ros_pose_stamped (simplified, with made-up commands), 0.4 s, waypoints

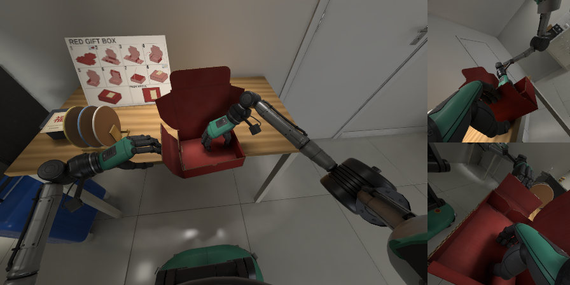R 511 -76 778, 0 0 -100, -9 100 0, 46, tips 15 16 125, 21 78 125, 4 78 125, -12 78 121, -27 80 109. L 437 138 844, 26 -67 -69, -24 65 -72, 49, tips 15 -14 125, 21 -79 125, 4 -77 125, -12 -81 122, -27 -83 109. Base. Camera 155 -10 1246, 63 -9 -77, -12 -99 2
right_pose: {position: {x: 0.5109, y: -0.0763, z: 0.7775}, orientation: {x: 0.044, y: -0.999, z: 0.001, w: 0.000}}
right_gripper: {position: 0.0463}
right_thumb: {thumb_x: 0.0152, thumb_y: 0.0163, thumb_z: 0.1246}
right_index: {index_x: 0.0207, index_y: 0.0776, index_z: 0.1254}
right_middle: {middle_x: 0.0041, middle_y: 0.0778, middle_z: 0.1253}
right_ring: {ring_x: -0.0123, ring_y: 0.0780, ring_z: 0.1214}
right_little: {little_x: -0.0270, little_y: 0.0798, little_z: 0.1091}
left_pose: {position: {x: 0.4371, y: 0.1382, z: 0.8438}, orientation: {x: -0.164, y: 0.905, z: -0.384, w: 0.075}}
left_gripper: {position: 0.0491}
left_thumb: {thumb_x: 0.0152, thumb_y: -0.0142, thumb_z: 0.1249}
left_index: {index_x: 0.0206, index_y: -0.0794, index_z: 0.1254}
left_middle: {middle_x: 0.0043, middle_y: -0.0771, middle_z: 0.1248}
left_ring: {ring_x: -0.0124, ring_y: -0.0814, ring_z: 0.1219}
left_little: {little_x: -0.0273, little_y: -0.0835, little_z: 0.1090}
base: {forward: 0.0000, left: 0.0000, turn_left: 0.000}

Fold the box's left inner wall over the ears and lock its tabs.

right_pose: {position: {x: 0.5100, y: -0.0777, z: 0.7642}, orientation: {x: 0.044, y: -0.999, z: 0.009, w: 0.005}}
right_gripper: {position: 0.0526}
right_thumb: {thumb_x: 0.0153, thumb_y: 0.0156, thumb_z: 0.1248}
right_index: {index_x: 0.0203, index_y: 0.0842, index_z: 0.1257}
right_middle: {middle_x: 0.0039, middle_y: 0.0815, middle_z: 0.1265}
right_ring: {ring_x: -0.0122, ring_y: 0.0781, ring_z: 0.1214}
right_little: {little_x: -0.0270, little_y: 0.0799, little_z: 0.1091}
left_pose: {position: {x: 0.4612, y: 0.0788, z: 0.8474}, orientation: {x: -0.108, y: 0.928, z: -0.352, w: 0.060}}
left_gripper: {position: 0.0524}
left_thumb: {thumb_x: 0.0153, thumb_y: -0.0128, thumb_z: 0.1248}
left_index: {index_x: 0.0216, index_y: -0.0811, index_z: 0.1253}
left_middle: {middle_x: 0.0043, middle_y: -0.0794, middle_z: 0.1251}
left_ring: {ring_x: -0.0125, ring_y: -0.0806, ring_z: 0.1219}
left_little: {little_x: -0.0276, little_y: -0.0833, little_z: 0.1089}
base: {forward: 0.0000, left: 0.0001, turn_left: 0.000}
